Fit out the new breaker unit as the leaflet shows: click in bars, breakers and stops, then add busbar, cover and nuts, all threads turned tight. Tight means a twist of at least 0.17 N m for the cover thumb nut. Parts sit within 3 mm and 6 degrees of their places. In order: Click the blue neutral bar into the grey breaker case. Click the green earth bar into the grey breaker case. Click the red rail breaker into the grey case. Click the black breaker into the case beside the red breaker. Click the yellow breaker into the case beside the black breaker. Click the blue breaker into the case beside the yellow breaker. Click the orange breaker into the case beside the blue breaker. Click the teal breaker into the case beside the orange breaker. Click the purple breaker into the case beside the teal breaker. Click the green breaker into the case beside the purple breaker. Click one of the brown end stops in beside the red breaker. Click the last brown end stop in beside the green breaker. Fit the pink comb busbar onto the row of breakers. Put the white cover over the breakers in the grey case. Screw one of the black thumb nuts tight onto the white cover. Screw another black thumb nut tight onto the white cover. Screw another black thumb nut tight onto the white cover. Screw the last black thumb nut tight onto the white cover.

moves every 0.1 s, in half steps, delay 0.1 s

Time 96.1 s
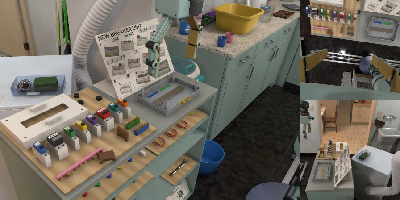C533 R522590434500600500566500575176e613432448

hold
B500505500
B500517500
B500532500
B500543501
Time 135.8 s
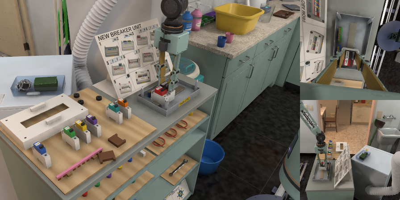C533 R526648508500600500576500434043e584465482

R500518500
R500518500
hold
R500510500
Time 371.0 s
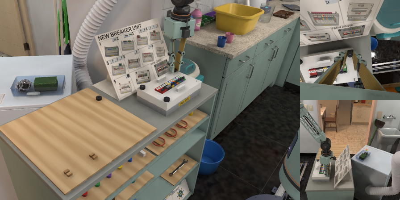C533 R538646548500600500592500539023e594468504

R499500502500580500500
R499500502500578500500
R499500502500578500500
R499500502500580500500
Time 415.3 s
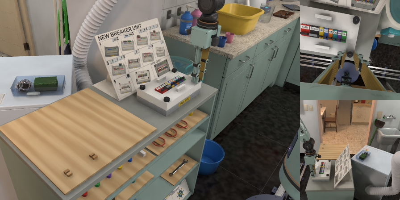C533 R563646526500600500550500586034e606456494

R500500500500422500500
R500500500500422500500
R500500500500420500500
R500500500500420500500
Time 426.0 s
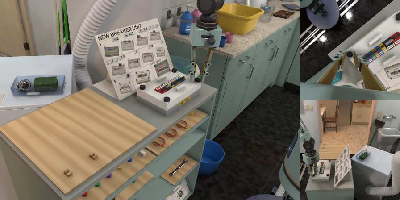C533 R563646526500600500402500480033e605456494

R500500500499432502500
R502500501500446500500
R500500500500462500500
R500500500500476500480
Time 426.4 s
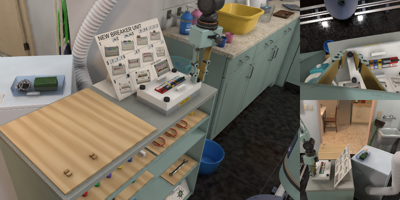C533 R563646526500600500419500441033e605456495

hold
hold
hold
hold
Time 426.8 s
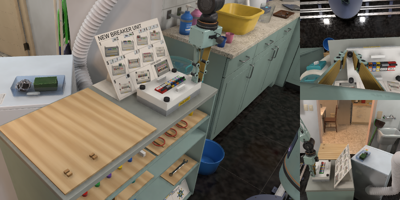C533 R563647526500600500422500438023e606456495

hold
hold
hold
R500500500500534500500
R500500500500568500500
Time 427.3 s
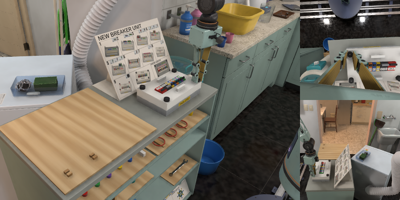C533 R563647526500600500416500446023e605456494

R500500500500578500500
R500500500500578500500
R500500500500580500500
R500500500500580500500
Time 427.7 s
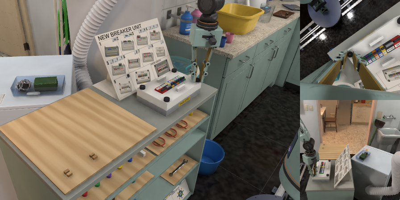C533 R563647526500600500400500505023e605456494

R500500500500578500500
R500498500500578500500
R500498500500580500500
R500498500500580500500
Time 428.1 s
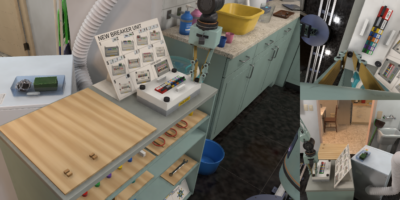C533 R564647526500600500421500561023e605456494

R500498500500580500500
R500498500500578500500
R500498500500578500500
R500498500500578500500
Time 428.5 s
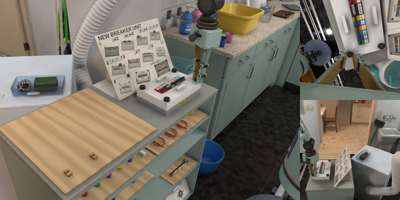C533 R564647526500600500470500595023e605456494

R500498500500580500500
R500498500500580500500
R500498500500578500500
R500498500500578500500
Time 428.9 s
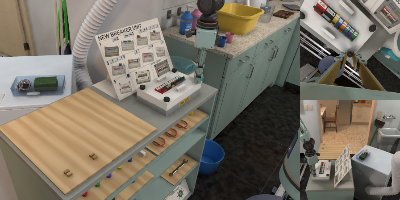C533 R564647526500600500531500595023e605456494

R500498500500580500500
R500498500500580500500
R500498500500578500500
R500498500500578500500
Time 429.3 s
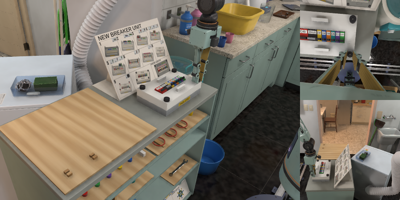C533 R564647526500600500580500560023e605456494

R499498502500580500500
R499498502500578500500
R499498502500580500500
R500498500500580500500
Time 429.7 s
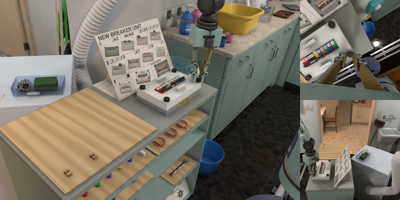C533 R563647526500600500600500503023e605456495

R500498500500578500500
R500498500500578500500
R499498502500580500500
R500498500500580500500
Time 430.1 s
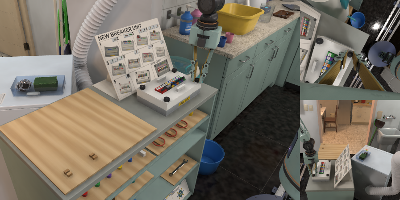C533 R563647526500600500583500445023e605456494

R500498500500578500500
R500498500500578500500
R502498501500578500500
R502498501500580500500
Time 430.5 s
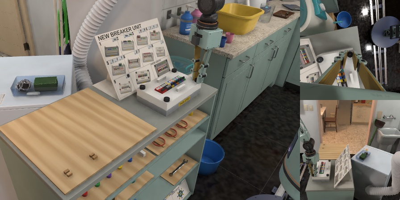C533 R563647526500600500537500407023e605456494

R500498500500580500500
R500498500500576500500
R500498500500568500500
R502498501500556500500
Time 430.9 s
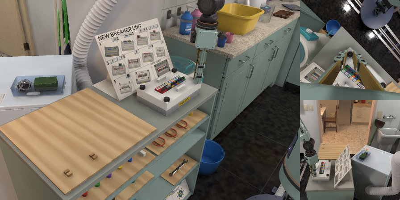C533 R563647526500600500480500402023e605456494

R502498501500538500500
R500498500500524500510
hold
hold
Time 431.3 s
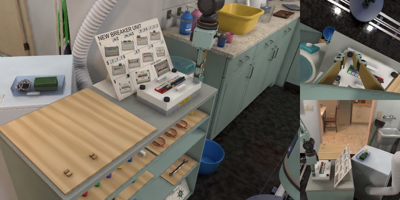C533 R563647526500600500460500408024e605456494

hold
hold
hold
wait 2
R500500500500466500500
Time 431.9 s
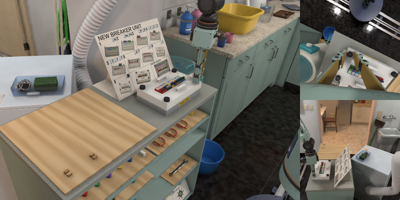C533 R563646526500600500461500408033e605456494

R500500500500432500500
R500500500500420500500
R500500500500420500500
R500500500500420500500
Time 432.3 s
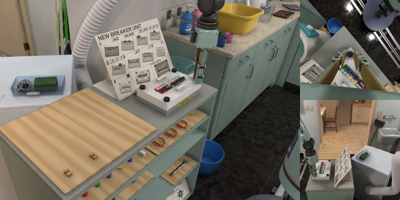C533 R563646526500600500516500401033e605456494

R500500500500420500500
R500500500500420500500
R502500501500422500500
R502500501500422500500
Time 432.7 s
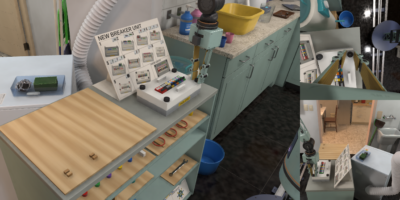C533 R563647526500600500570500429033e606456494

R500500500500420500500
R498500499500420500500
R500500500500420500500
R500500500500422500500
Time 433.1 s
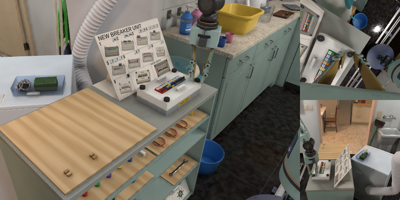C533 R563646526500600500598500483033e606456494

R500500500500422500500
R500500500500420500500
R500500500500420500500
R500500500500422500500
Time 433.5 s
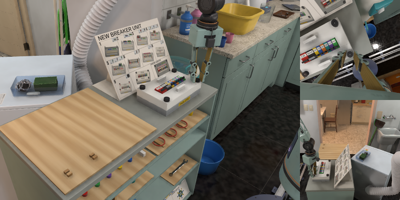C533 R563646526500600500591500542033e606456495

R500500500502420501500
R500500500502422501500
R500500500500430500500
R500500500501442498500
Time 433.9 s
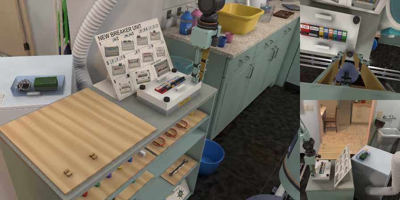C533 R563647526500600500552500585033e606456494

R500500500500458500500
R500500500500474500480
R502500501500488500500
hold
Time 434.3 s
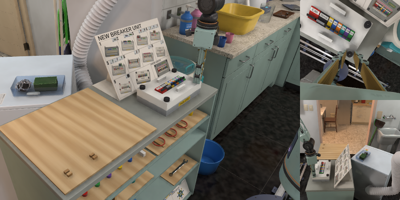C533 R564647526500600500531500595033e606456494

hold
hold
hold
R499500502500508500500
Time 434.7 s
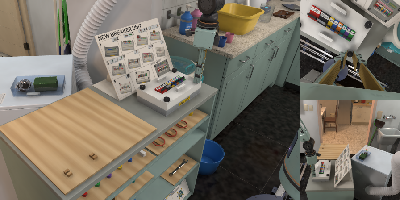C533 R564646526500600500531500595023e606456494

R499500502500536500500
R499500502500564500500
R499500502500578500500
R499500502500580500500
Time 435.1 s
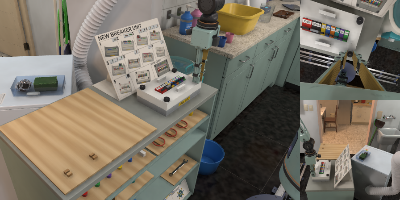C533 R564647526500600500567500574023e605456494

R499500502500578500500
R499500502500578500500
R499500502500580500500
R499500502500580500500
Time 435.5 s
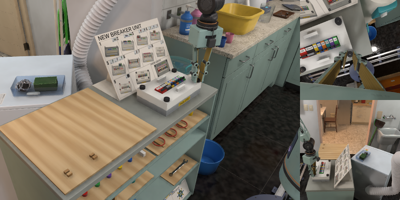C533 R563647526500600500597500524023e605456494

R499500502500580500500
R499500502500580500500
R499500502500578500500
R501498503500578500500
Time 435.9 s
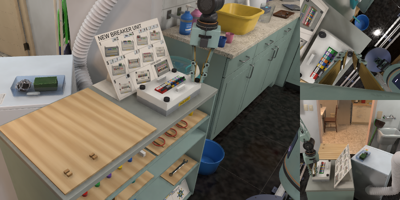C533 R563647526500600500593500464023e605456494

R501498503500578500500
R502498501500576500500
R500498500500572500500
R500498500500566500500
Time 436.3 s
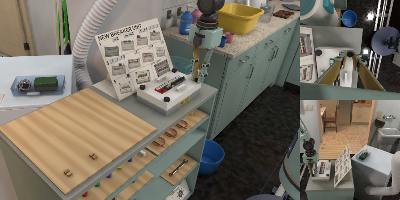C533 R563647526500600500560500420023e605456495

R500498500500560500500
R500498500500556500500
R500498500500552500500
R500500500500546500500
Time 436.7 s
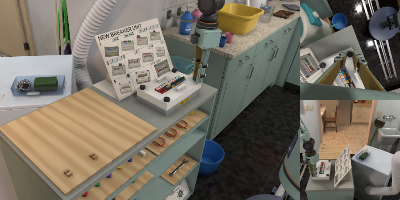C533 R563647526500600500526500404024e606456494

R500500500500542500500
R500500500500534500500
R500500500500524500500
R500500500500514500500
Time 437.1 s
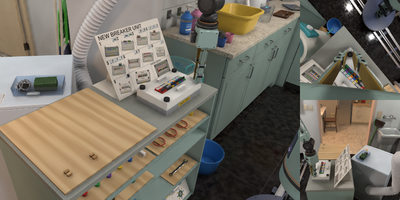C533 R563647526500600500496500400023e606456494

hold
hold
R500498500500514500500
R500498500500528500500
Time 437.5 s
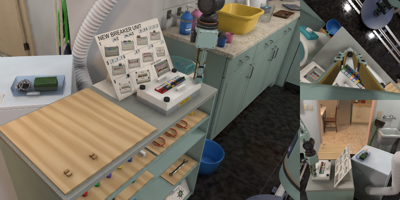C533 R563647526500600500491500400023e606456494

R500500500500526500500
R500500500500518500500
hold
R500500500500506500500
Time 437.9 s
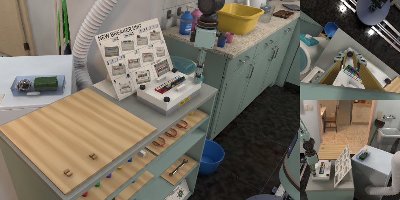C533 R563647526500600500479500402023e605456494

hold
hold
R500500500500502500510
hold
hold
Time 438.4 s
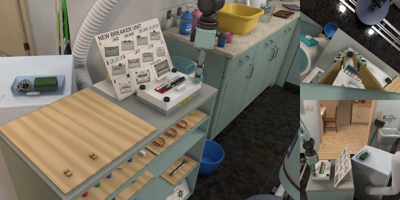C533 R563647526500600500478500402026e605456494

hold
hold
hold
R500492500
R502482501
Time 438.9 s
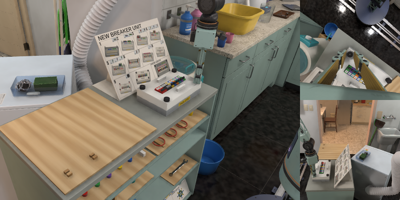C533 R563646526500600500477500403033e606456494

R505466498
R509454493500500500536
R519442483
R529436478
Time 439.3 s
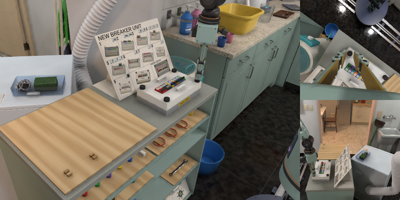C533 R565638525499600500477500403037e614450488

R535440474
R535450474
R526466480
R515478488
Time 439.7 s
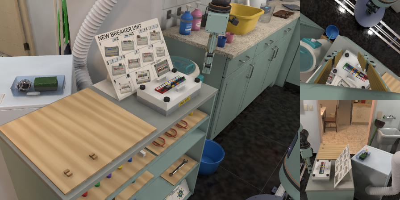C533 R572626520499600501477501403070e625442479

R506492496
hold
hold
hold
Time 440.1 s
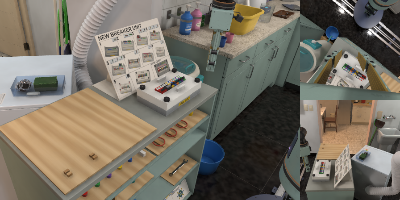C533 R573624519499600500477500403070e626441478

hold
hold
hold
hold
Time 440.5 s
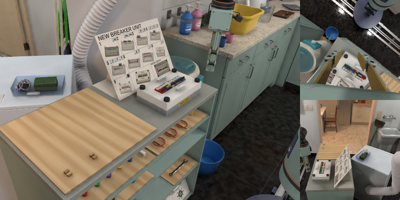C533 R573624519500600500477500403070e626442479

hold
hold
hold
hold
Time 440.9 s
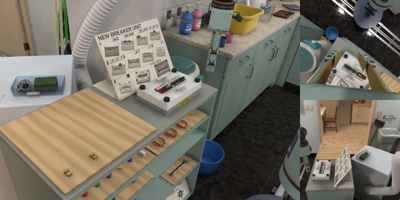C533 R573624519500600500477500403070e626442479

done
